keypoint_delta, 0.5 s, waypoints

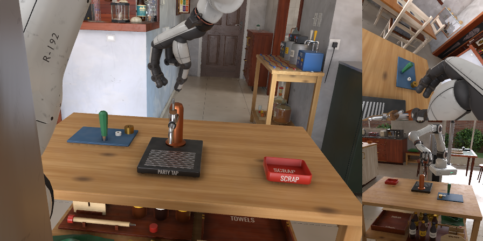R -27 199 869, -1 99 17, -83 -10 55, 36, tips 21 38 176, 34 95 178, 9 95 178, -14 57 94, -30 55 84. Camera 443, 1 34 94, 100 -3 0

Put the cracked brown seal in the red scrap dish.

R524503496488499468496505465t500500500m500500500r500500500l500500500
